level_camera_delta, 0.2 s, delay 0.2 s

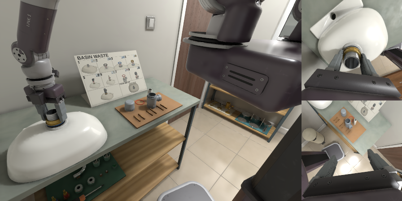R 340 40 687, -42 90 10, -9 -15 98, 94. L -329 321 399, 0 100 0, 100 0 -3, 53. Camera 458, 3 50 86, 100 -6 0

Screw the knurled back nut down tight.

R500500500 L499500500499604500492
